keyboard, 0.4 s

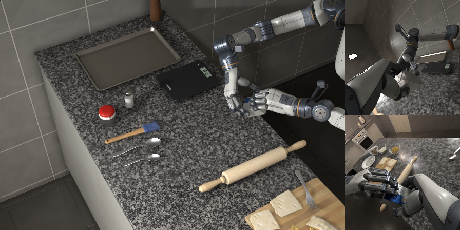R 263 1276 1240, 77 56 -30, -56 36 -74, 74, tips 15 3 125, 20 91 126, 4 92 125, -13 93 122, -29 95 107. L 289 1262 1222, -49 77 42, 78 59 -18, 34, tips 15 -22 124, 21 -71 125, 4 -71 125, -13 -71 121, -28 -68 109. Camera 1461, -1 73 68, 100 1 0

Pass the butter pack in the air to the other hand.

R> a8 r2 w4 z22 thumb 0 -12 -2 index 0 9 -1 middle 0 12 0 ring 0 11 0 little 0 8 -5 L> x15
